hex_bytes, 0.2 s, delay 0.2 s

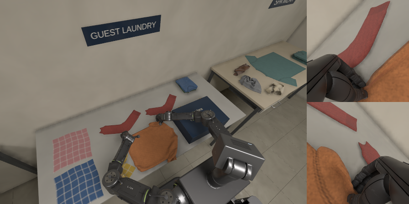R 101 1102 681, 2 100 -3, -60 4 80, 11, tips 12 26 105, 18 51 105, 3 48 105, -10 48 102, -23 49 92. L -165 1101 512, 0 100 0, 48 0 -88, 3, tips 12 -30 106, 17 -45 106, 3 -46 106, -11 -44 103, -24 -47 92. Base. Camera 1116, 4 77 64, 100 -5 0

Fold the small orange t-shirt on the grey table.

8017F5800800800800FFF8018278028007DD8028007D78038007DA8017FE7DA8017FF804800800800800FFF80E7BF7D77FC82B7EC8088147F38008008007FF80C800800800800
